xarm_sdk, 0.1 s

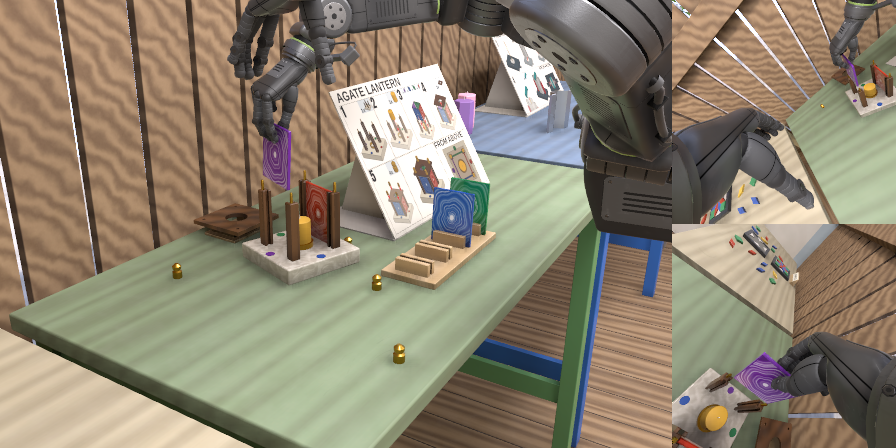R 611 54 235, 9 -4 -99, 43 90 0, 1, tips 13 33 105, 20 47 105, 6 46 106, -8 35 49, -18 34 44. L 422 320 384, 0 0 -100, -100 10 0, 81, tips 13 10 103, 18 -89 104, 3 -90 105, -11 -90 102, -24 -88 86. Base. Camera 30 973 502, 43 -83 -36, -89 -46 -1
right.set_servo_cartesian([611.0, 53.6, 235.3, 179.9, 5.9, 154.8])
right.set_gripper_position(9)
right.move_thumb(12.9, 33.0, 105.3)
right.move_index(20.1, 46.5, 105.5)
right.move_middle(5.6, 46.4, 106.0)
right.move_ring(-8.2, 35.0, 48.8)
right.move_little(-17.9, 34.4, 43.9)
left.set_servo_cartesian([421.8, 320.2, 384.0, 179.9, 0.0, -95.6])
left.set_gripper_position(850)
left.move_thumb(12.6, 10.4, 103.3)
left.move_index(17.7, -89.0, 104.3)
left.move_middle(3.4, -89.5, 105.2)
left.move_ring(-10.6, -90.1, 102.1)
left.move_little(-23.7, -87.9, 85.7)
base.move(0.0, 0.0, 0.0)

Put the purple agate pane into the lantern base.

right.set_servo_cartesian([612.1, 51.1, 221.5, 179.7, 6.0, 154.4])
right.set_gripper_position(5)
right.move_thumb(13.7, 42.6, 102.2)
right.move_index(19.1, 41.8, 103.7)
right.move_middle(5.3, 40.5, 103.7)
right.move_ring(-8.3, 35.1, 48.7)
right.move_little(-17.3, 33.7, 44.4)
left.set_servo_cartesian([421.7, 320.0, 384.1, 179.9, 0.0, -95.6])
